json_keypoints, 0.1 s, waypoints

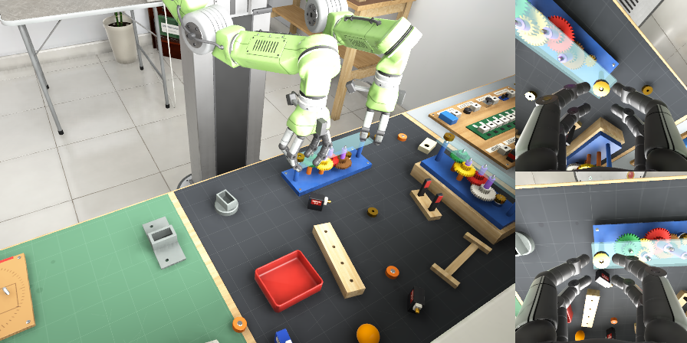R 442 -69 100, 5 -1 -100, 2 100 -1, 32, tips 19 -24 146, 18 24 147, -18 24 146, -18 -24 147. L 439 153 101, 3 3 -100, -64 77 0, 32, tips 18 24 147, 18 -24 147, -18 -24 147, -18 24 147. Base. Camera 952 -526 688, -61 39 -69, 50 87 6
{"right": {"points": [435.4, -68.1, 219.8, 441.2, -94.8, 100.2, 442.4, -43.2, 99.8], "thumb": [18.8, -23.8, 146.5], "index": [18.4, 23.9, 146.5], "middle": [-18.4, 23.6, 146.5], "ring": [-18.4, -23.7, 146.7]}, "left": {"points": [435.0, 149.9, 220.9, 422.2, 172.8, 101.0, 455.0, 133.2, 101.0], "thumb": [18.4, 23.8, 146.8], "index": [18.4, -23.7, 146.6], "middle": [-18.4, -24.0, 146.9], "ring": [-18.4, 24.1, 146.8]}, "base": [0.0, 0.0, 0.000]}

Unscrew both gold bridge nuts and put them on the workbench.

{"right": {"points": [433.0, -75.9, 219.8, 419.6, -99.4, 100.0, 455.4, -61.4, 100.0], "thumb": [18.4, -24.1, 146.7], "index": [18.4, 23.6, 146.4], "middle": [-18.4, 22.9, 146.6], "ring": [-18.4, -23.4, 146.6]}, "left": {"points": [435.7, 142.6, 220.8, 442.4, 168.2, 100.9, 440.7, 116.0, 101.1], "thumb": [18.4, 23.6, 146.0], "index": [18.4, -23.3, 146.3], "middle": [-18.4, -23.9, 147.1], "ring": [-18.4, 24.0, 147.0]}, "base": [0.2, 0.5, 0.000]}
